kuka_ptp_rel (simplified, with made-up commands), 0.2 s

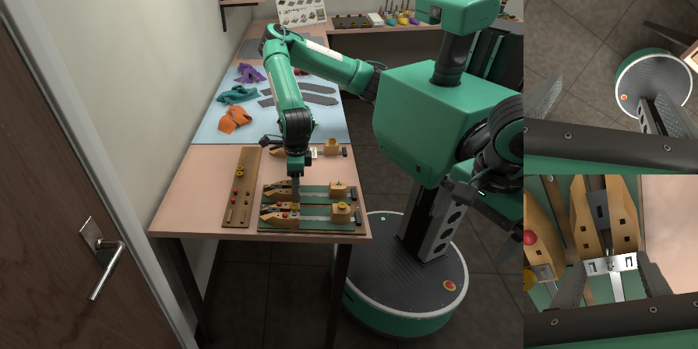R joints 119 22 -112 107 -67 72 104, 508 -34 877, 0 1 -100, -46 -89 -1, 59. L joints 149 73 -114 117 120 -112 46, 398 399 1058, 0 0 -100, 0 -100 0, 110. Torso joints 454. Base. Camera 828 599 1492, -25 -74 -63, -93 37 -7

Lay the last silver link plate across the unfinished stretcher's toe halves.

R: PTP_REL {A1 -0.01, A2 -0.03, A3 -0.02, A4 -0.02, A5 0.05, A6 0.06, A7 0.01}
R: GRIP(73.7)
